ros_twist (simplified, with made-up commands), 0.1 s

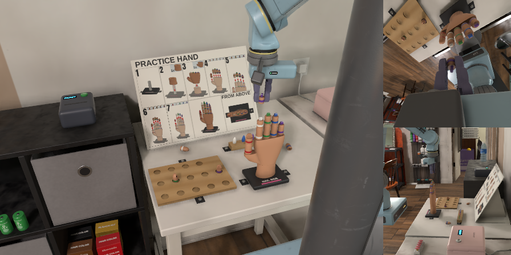R 423 7 267, 0 0 -100, -34 -94 0, 13. Base. Camera -216 359 608, 83 -23 -51, -28 -96 -3

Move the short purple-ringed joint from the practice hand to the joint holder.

twist: {linear: {x: -0.005, y: 0.118, z: -0.060}, angular: {x: -0.02, y: 0.01, z: 1.55}}
gripper: {position: 0.004}
cmd_vel: {linear: {x: 0.000, y: 0.000}, angular: {z: 0.00}}
